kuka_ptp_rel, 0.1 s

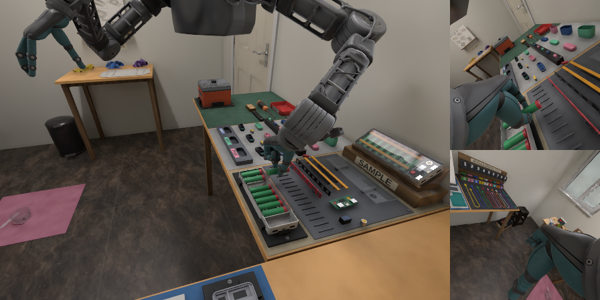R joints 49 18 -50 111 22 -105 54, 529 -36 313, 0 0 -100, 100 0 0, 96, tips 15 -12 123, 21 106 124, 4 106 125, -13 107 122. L joints -45 56 23 102 90 -93 -128, 196 485 58, 0 0 -100, 52 85 0, 4, tips 15 -33 124, 16 -61 125, 7 -44 65, -10 -41 57. Torso joints 456. Base. Camera 658 715 431, -61 -58 -53, -69 73 0

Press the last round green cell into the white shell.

L: PTP_REL {A1 4.12, A2 0.92, A3 -3.76, A4 -0.61, A5 0.27, A6 0.34, A7 1.72}
L: GRIP(0.0)
